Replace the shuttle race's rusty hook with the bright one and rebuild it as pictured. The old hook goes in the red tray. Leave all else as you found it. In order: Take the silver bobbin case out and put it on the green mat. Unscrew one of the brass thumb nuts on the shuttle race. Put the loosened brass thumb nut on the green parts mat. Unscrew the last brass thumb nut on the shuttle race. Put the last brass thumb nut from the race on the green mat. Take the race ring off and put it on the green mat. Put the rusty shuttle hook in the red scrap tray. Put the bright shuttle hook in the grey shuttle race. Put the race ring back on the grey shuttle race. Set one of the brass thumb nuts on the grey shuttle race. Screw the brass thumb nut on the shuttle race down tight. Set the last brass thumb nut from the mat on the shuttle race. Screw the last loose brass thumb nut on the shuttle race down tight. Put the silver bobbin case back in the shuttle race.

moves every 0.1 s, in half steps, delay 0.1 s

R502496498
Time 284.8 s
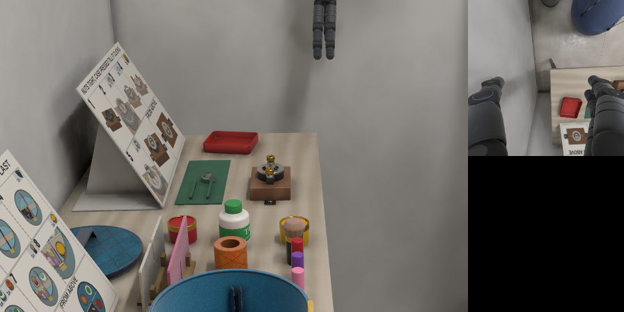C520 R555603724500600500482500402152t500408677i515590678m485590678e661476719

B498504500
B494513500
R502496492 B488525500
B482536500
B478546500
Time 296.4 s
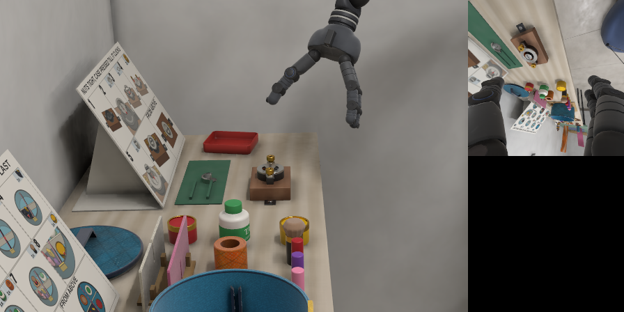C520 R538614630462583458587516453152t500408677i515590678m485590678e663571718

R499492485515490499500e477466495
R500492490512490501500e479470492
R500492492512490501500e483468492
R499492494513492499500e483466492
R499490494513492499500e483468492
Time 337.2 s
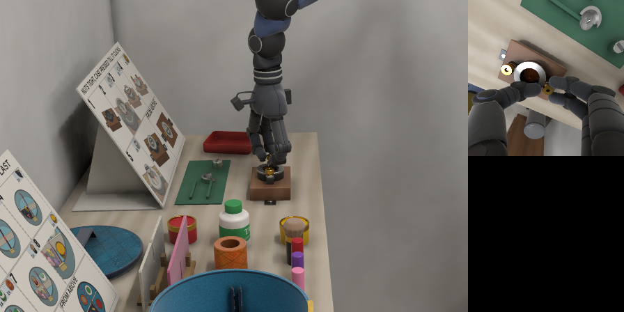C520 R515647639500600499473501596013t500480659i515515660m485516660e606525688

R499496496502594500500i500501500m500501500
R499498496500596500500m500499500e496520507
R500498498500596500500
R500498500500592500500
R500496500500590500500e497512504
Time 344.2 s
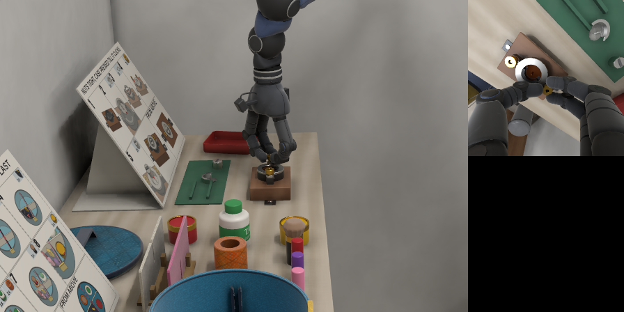C520 R515646639500600500446500584004t500484659i515510660m485512661e606515683

R500498498500562500500t500495500i500508500m500506500
R500498498500590500500t500498500i500508500m500506500
R499496496500598500500t500501500m500503500
R499496496500598500500i500502500
R500498498502600500500t500501500e496522509
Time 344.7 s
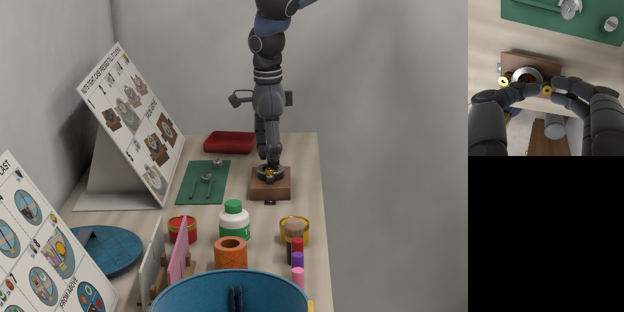C520 R515646638500600499502501600016t500479659i515518660m485518660e606524688

R500498500502600500500i500499500
R500496498500598500500e496520507
R500496500500596500500
R498496500500594500500
R500498498500594500500e496518507
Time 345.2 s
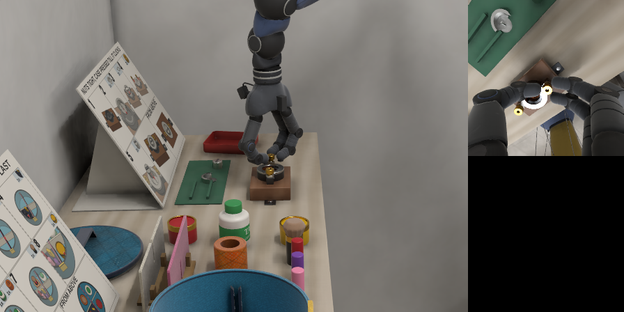C520 R514646639500600500581501559015t500480659i515518660m485518660e606529690

R502498498500594500500
R502496498502594500500
R502498500502596500500e497518505
R500498498500596500500
R502496498500594500500
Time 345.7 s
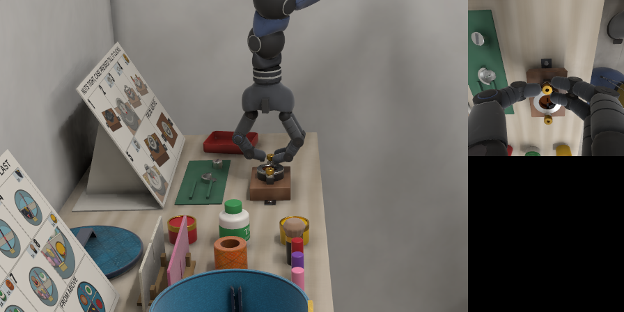C520 R514646639499600500597501474015t500480659i515518660m485518660e606533692

R502496500500594500500e499516506
R502498500500594500500
R502498498500594500500
R504498499500596498500e497516505
R504496499500596498500
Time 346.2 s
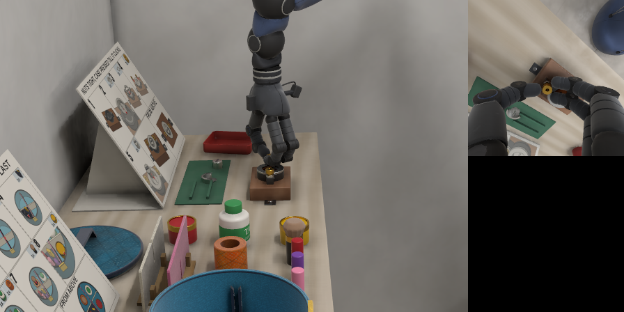C520 R514646640499600500541500409015t500480659i515518660m485518660e606537694

R503496496502594500500e497514504
R503498496502594500500
R505496497500594500500e499514504
R503496496500596500500
R503496496500596500500
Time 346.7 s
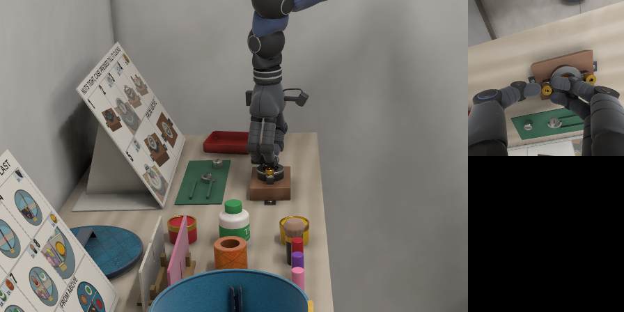C520 R515646640500600500455500411015t500480659i515518660m485518660e605540695

R503498496500594500500e497514504
R503498496500594500500
R501496496502592500500e501508504
R503498496502592500500t500502500i500499500m500498500e501486496
R501496496500592500500t500505500i500495500m500495500e501482494
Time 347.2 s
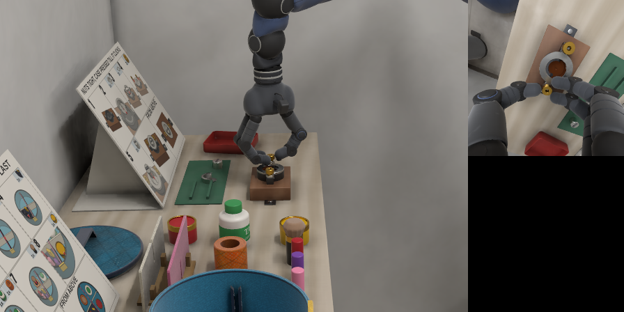C520 R515646639501600500402501479015t500480659i515518660m485518660e605543696

R501494496500594500500m500495500
R501498496500576500500t500500499i500501500m500500499
R500498498500540500500t500500498i500501499m500500499
Rt500503497i500499498m500499498
Rt500505497i500497498m500497498
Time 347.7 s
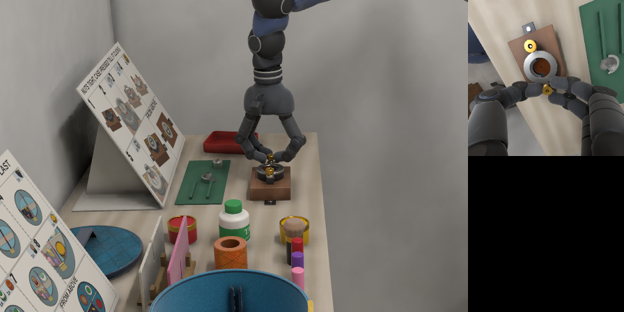C520 R515646639501600499411501546010t500483658i515516660m485515659e605542696

hold
Rt500505498i500497499m500497499
R500496498500482500500i500498500
R500496498500444500500t500505498i500498500e500492498
R500496500500414500500m500497500
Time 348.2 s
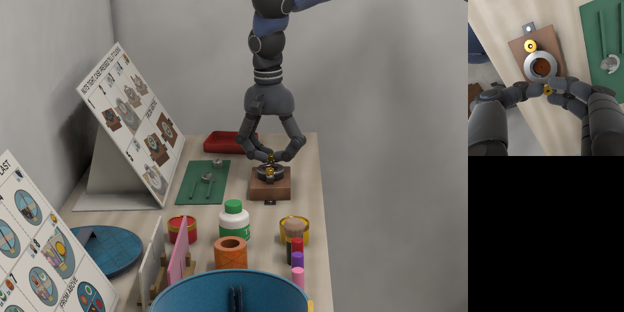C520 R516647639501600499409501542005t500485657i515512658m485513658e605542696

R500496500500404500500t500505498i500498500e501488496
R500496500500402500500
R500496500500402500500m500497499e501490496
R500496500500402500500
R498496500500402500500m500498499e499488496
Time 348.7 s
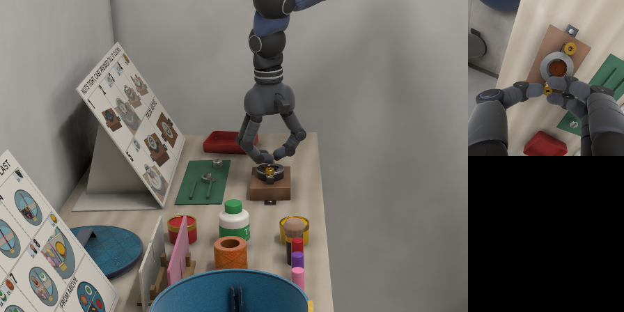C520 R516646639500600500408500460004t500485658i515512658m485512659e606539694

R498496498500404500500
R498496498500404500500t500504498e497488493
R498496498500402500500i500499500
R498496498500402500500m500499500e497488493
R498496498500402500500
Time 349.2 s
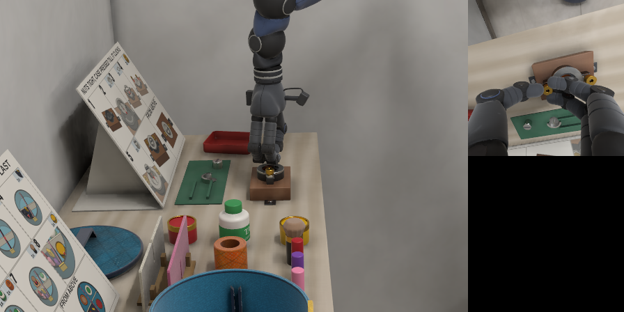C520 R515646640500600500473500404004t500485658i515512659m485512659e606535693

R499496496500402500500e496486491
R499498496500402500500
R499496494500402500500t500503498
R499496494500402500500t500503499e498486491
R499496494500404500500
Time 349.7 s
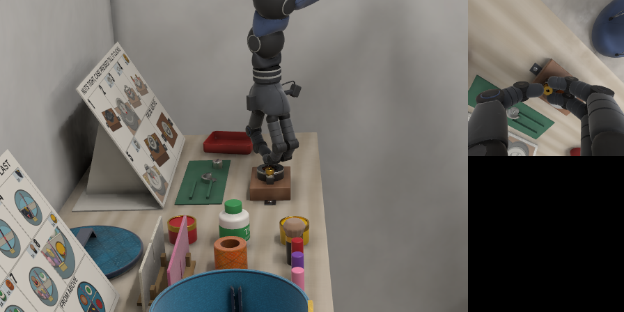C520 R515646640500600500559500419005t500485658i515512659m485512659e606531691

R501496494500404500500e498484491
R501498494500402500500
R501496494500402502500i500499499e498484491
R501498494500402502500
R503496495500404500500t500502499
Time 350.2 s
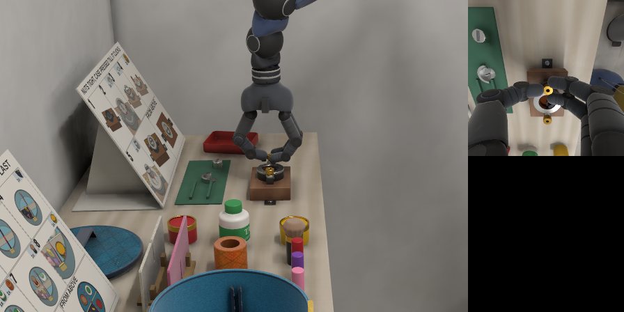C520 R514646639500600500600500496005t500485658i515512659m485513659e606526689

R503498496500404500500e498486489
R503498496500404500500
R505496497500404500500
R503496496500406502500e500484492
R502496498500406502500
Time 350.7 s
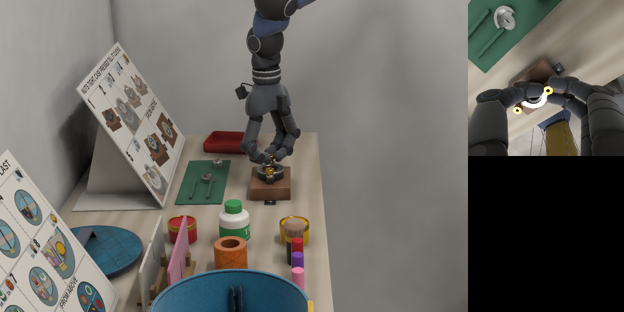C520 R514646638500600500565500576005t500485658i515512659m485513660e605521686

R505496497500404500500
R505498497500400500500e497482485
R502496498500400500500
R504496499500400500500
R504496499500420500500
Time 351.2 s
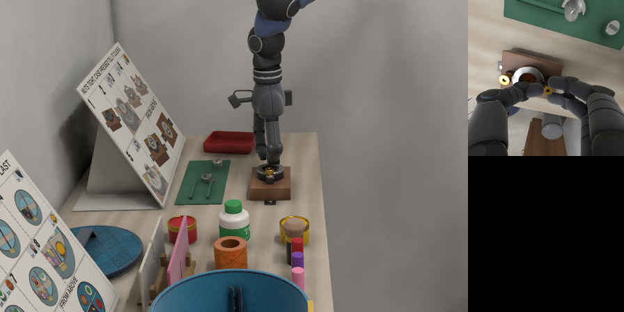C520 R515646638500600500479500598005t500485658i515512659m485513660e606515682

R502494498500458500500
R500490498e500512510
R500488498e503522517
R502486498e505522517
R502484498e503518513
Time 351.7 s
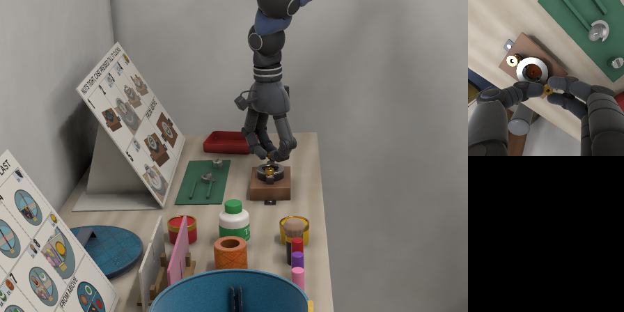C520 R515645638500600500445500584005t500485658i515512659m485513660e606515682

R501484496e502514511
R501490496
hold
hold
hold
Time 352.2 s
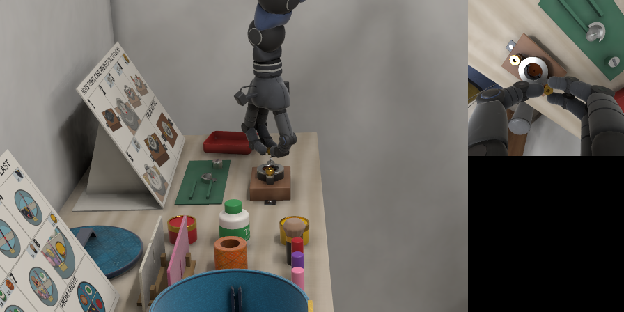C520 R515643638500600500445500584005t500485658i515512659m485513660e607517684

hold
R498484502501526506500e511534527
R491474506503556513500e519542537
R476474515502576521500e522532531
R461480520501588525500e516522522
R447490530498594528500e506528518
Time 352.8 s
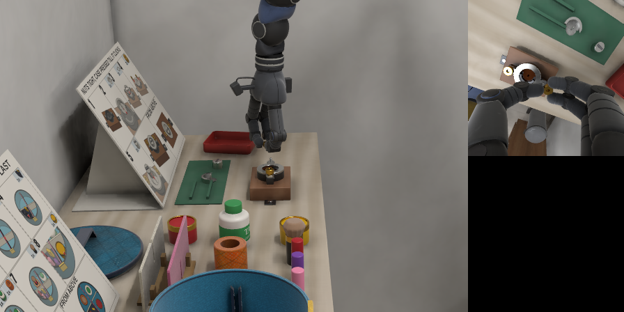C520 R512639641492600502478496597005t500485658i515512659m485513660e611522689

R437498536495594532500e503532517
R434508539488594526500e489536512
R434516539482596517500e471536502
R440530534479596504500e449538489
R447544530477596493500e433544480
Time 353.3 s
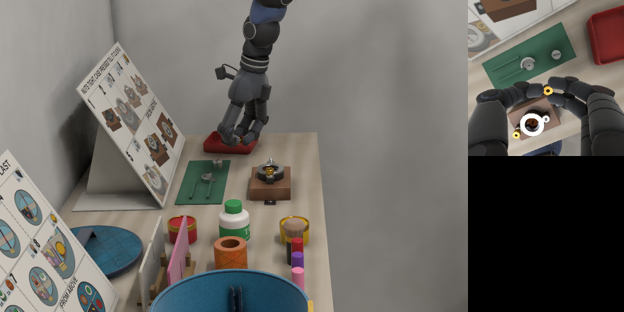C520 R495640651476597509562508578005t500485658i515512659m485513660e608529692

R463548521477596485500e429548477
R479544512479594481500e432544473
R491532504485576483500e445528472
R498518500493552486500e460512475
R500504498498526491500e475508484
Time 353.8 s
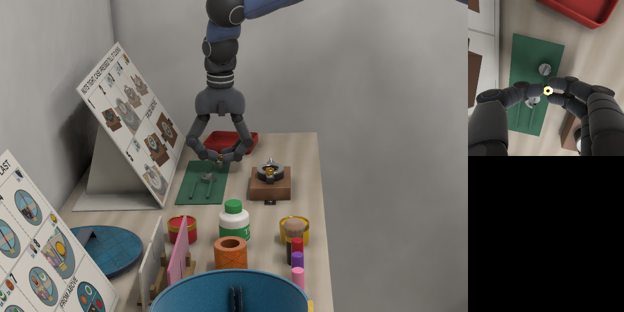C520 R487652656496600502600504504005t500485658i515512659m485513660e592539685

hold
R502498498500500500500
R502498498500500500500
hold
hold
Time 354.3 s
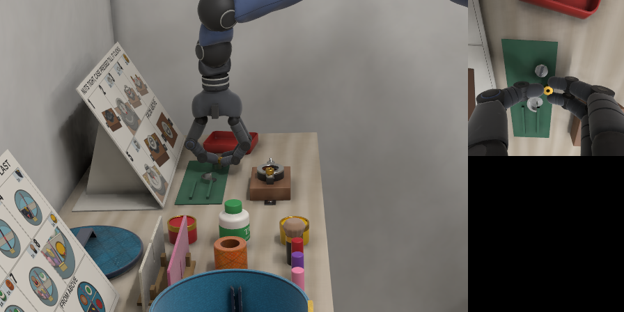C520 R487653656500600500600500492005t500485658i515512659m485513660e589539684

hold
R502512498
R500524498
R500522500
R500510498
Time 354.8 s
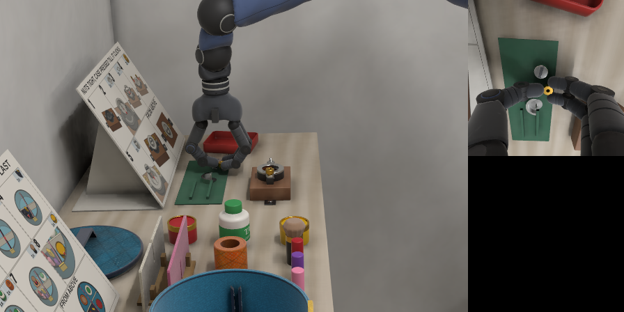C520 R487657656500600500600500492005t500485658i515512659m485513660e588541684

R502504498
Rm500498499
R500498498t500501500i500499500m500499500
Rt500499500i500501500m500501500
Rt500498500i500502500m500502500
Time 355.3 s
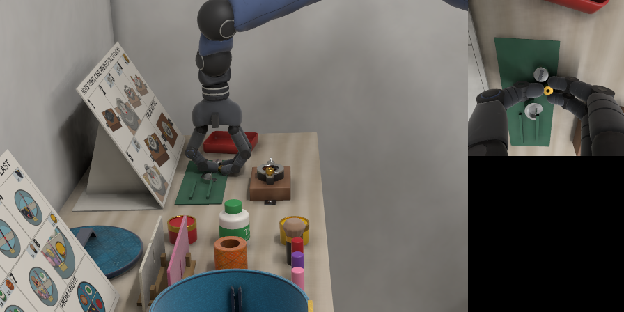C520 R486659656500600500600500492005t500485658i515512659m485513660e588542684

R502498498t500496500i500504500m500504500
Rt500495500i500505500m500505500
Rt500493501i500507501m500508500
Rt500493501m500508501
hold
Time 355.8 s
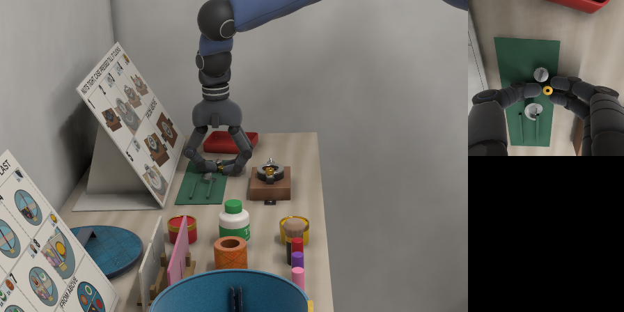C520 R486659656500600500600500492016t500480658i515518659m485518660e588542684

Rm500501500
Rt500498500
R503498496
R505496497
Rt500500501m500500501
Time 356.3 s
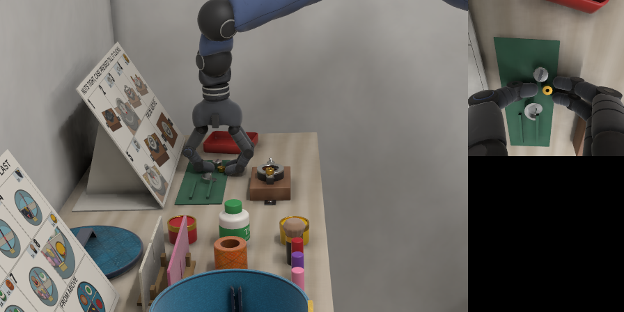C520 R487659656500600500600500492024t500475658i515521660m485522660e588542684

Rt500501501
Rt500502500m500499500
Rt500503500
R502494498
R502478498e499492496
R501460496500504502500e505484497
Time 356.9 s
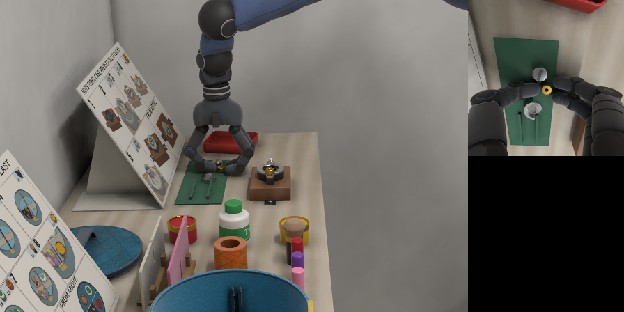C520 R487658656500600500600500492021t500477659i515521660m485521660e589542684

R501458494501528506500e515490507
R505466495503552513500e526510524
R510468492504568521500e541524539
R513462486502576527500e552522544
R519460479498578530500e551514537
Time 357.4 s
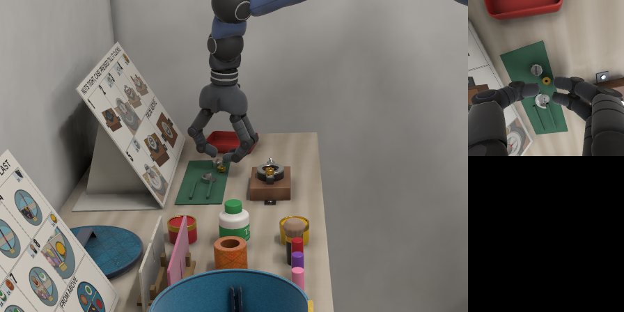C520 R488649655488599504587512453021t500478659i515521660m485521660e595541689

R523462470493576531500e546512532
R525466467492576529500e539510527
R528472463485576523500e527510518
R531476460480576518500e519510514
R533480460475576513500e511508508
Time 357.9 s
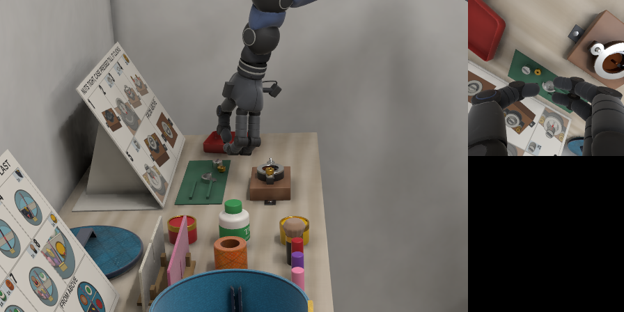C520 R494640647469594512530522407021t500478659i515521660m485521660e607543697

R532484456472578506500e500504502
R534488456472578504500e494506499
R532490456474576507500e498508502
R534494456474576509500e503508505
R534494456472578504500e496504499
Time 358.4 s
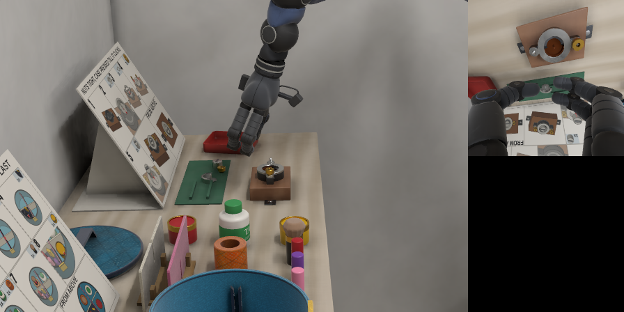C520 R502637636470595511459497409021t500478659i515521660m485521660e608543697

R534496456471580500500e491496494
R532500454471582492500e484470480
R532502456473584484500e477460473
R529506459474586478500e472456466
R521510468479588475500e470444457
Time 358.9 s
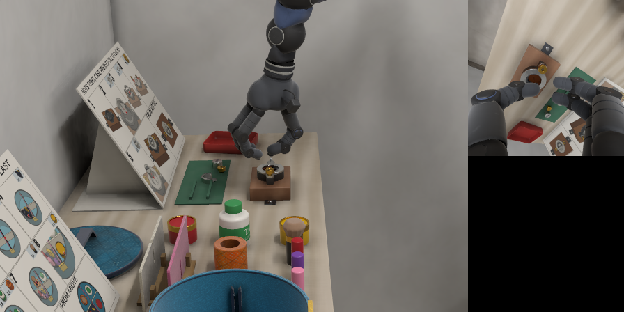C520 R511638625482598506407485466021t500478659i515521660m485521660e604537693

R514512481483580476500e471462463
R506510489490562481500e475494481
R505508497495540487500
hold
hold
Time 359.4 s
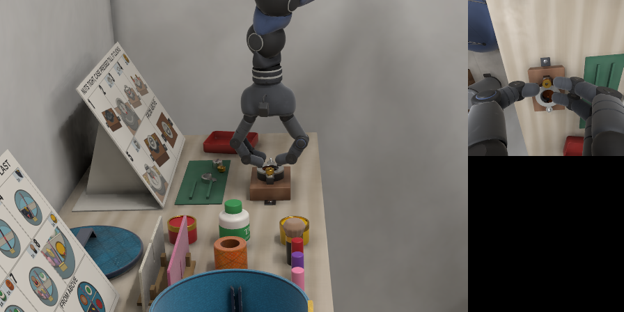C520 R514641621501600500403501523021t500478659i515521660m485521660e598530686

R500498498500500500500
R500498498
hold
hold
R501506496500512500500
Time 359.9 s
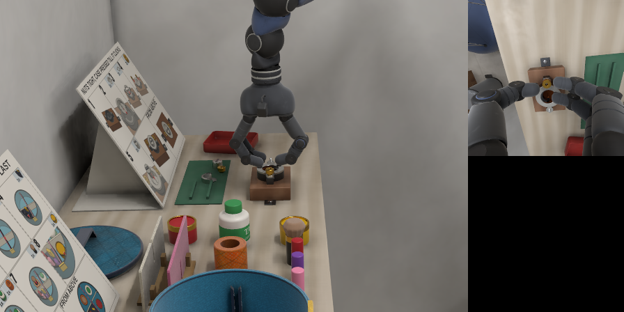C520 R514642621501600500403501523021t500478659i515521660m485521660e597531686

R501516496500522500500
R502520498500518500500
R502516498t500504500i500496500m500496500
R503510496t500501499i500499500m500499500
R501506496t500505497i500496498m500496498
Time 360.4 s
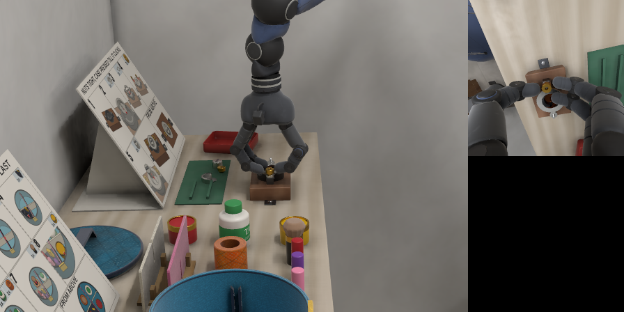C520 R514646621501600499406501534017t500480659i515519660m485520660e596534686

Rt500501499i500499500m500499500
R502498498t500504498i500496498m500496498
Rt500498501i500497501m500496501
Ri500496501
Rt500497502m500497502
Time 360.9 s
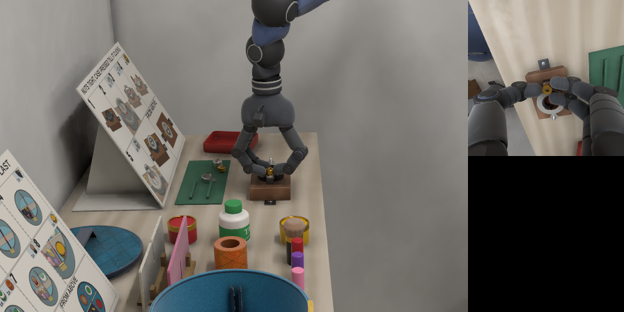C520 R514647621501600499406501534011t500481657i515516659m485515659e596534686

Ri500496500m500496500
Ri500495500m500495500
Ri500495500m500495500
Ri500501500m500495500
Rt500504499i500499499m500499499
Rt500509496i500495497m500496497
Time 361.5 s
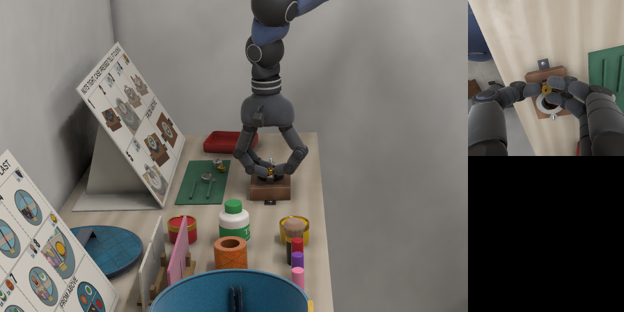C520 R514647621501600499406501534009t500479659i515511660m485510661e596534686

Rt500512494i500491495m500493495
Rt500509495i500492496
Rt500507497i500493497m500493497
R500496498502492502500
R500496498500460502500e502492498
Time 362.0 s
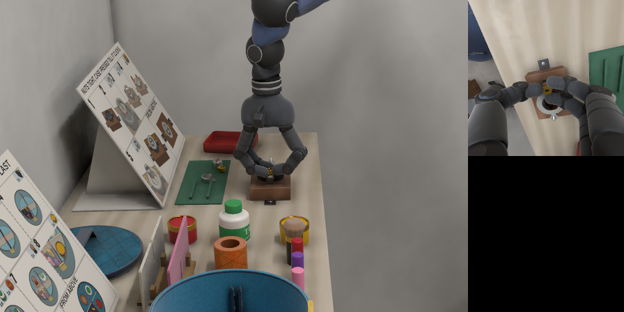C520 R514647621501600500406501533003t500484658i515510659m485509659e596534686

R502496500500426500500
R502496500500408500500t500508496i500494497m500493496e499488494
R502496500500404500500t500509495i500493496m500492495
R500496500500404500500t500511494i500492496m500491495e501486494
R500496500500404500500
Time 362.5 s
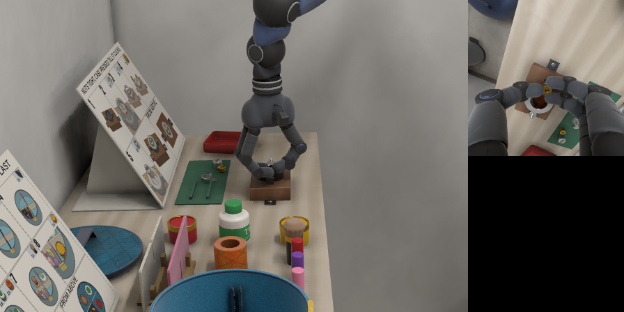C520 R514647621500600500408500462002t500484658i515509659m485509659e596531685

R500496500500404500500t500511494i500491495m500490495e500486492
R498496500500404500500
R498496500500404500500e500484492
R498496500500404500500
R498496500500404500500e498484489
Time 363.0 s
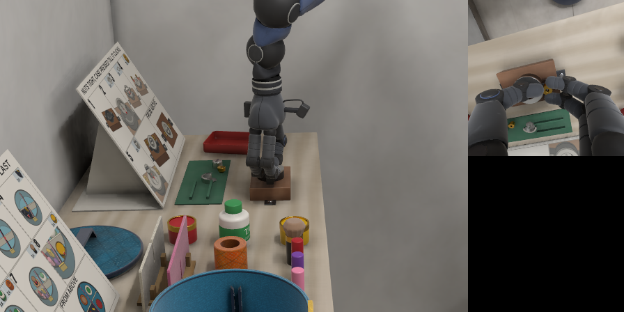C520 R514647621500600500473500404001t500485658i515509659m485508660e597526683

R498496500500406500500
R498496498500406500500e498484489
R498496498500404500500
R499496496500404500500e499482487
R499496496500404500500
